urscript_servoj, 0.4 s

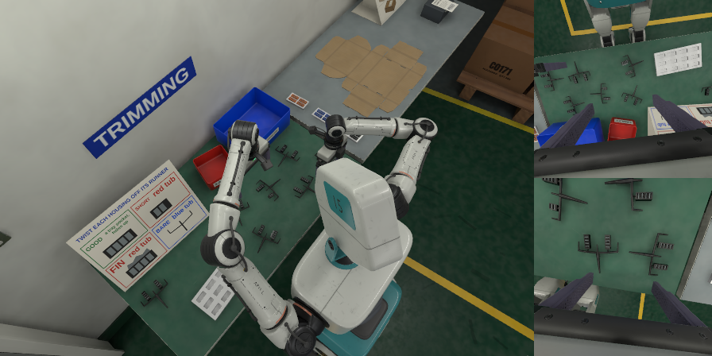R joints 50 83 -44 126 96 -98 43, 313 -347 886, -9 8 -99, -2 -100 -7, 128. L joints 130 -2 -102 63 131 -98 63, 438 -46 1115, 0 0 -100, 0 100 0, 128. Torso joints 303. Base. Camera 22 319 2141, 33 -34 -88, -77 -63 -4
servoj([0.8684, 1.4451, -0.7717, 2.1962, 1.6833, -1.7188, 0.7500]) # right
rq_move(0) # right
servoj([2.2643, -0.0355, -1.7818, 1.0918, 2.2872, -1.7032, 1.1004]) # left
rq_move(0) # left
set_torso([0.303])
set_base([0.000, 0.000, 0.0000])

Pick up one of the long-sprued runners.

servoj([1.0895, 1.2296, -1.0010, 2.3194, 1.5573, -1.7598, 0.9550]) # right
set_base([0.000, 0.000, -0.0004])
